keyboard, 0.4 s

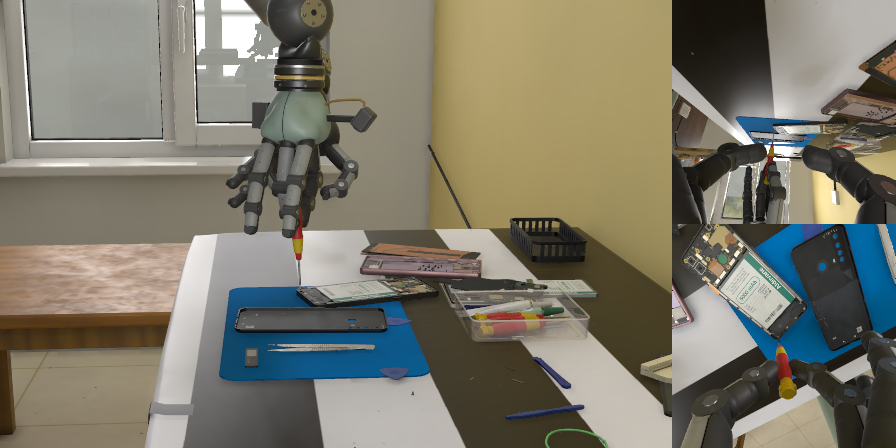R -45 250 1143, -1 100 -8, -36 -8 -93, 5, tips 0 -12 144, 23 78 145, 0 11 146, -23 78 145. L -36 266 1324, 4 70 -71, 100 0 6, 29, tips 0 25 129, 23 -102 129, 0 -22 131, -23 -103 129. Base. Camera 1051, 0 22 97, 100 0 0

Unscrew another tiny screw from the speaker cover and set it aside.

R> d3 q50 x5
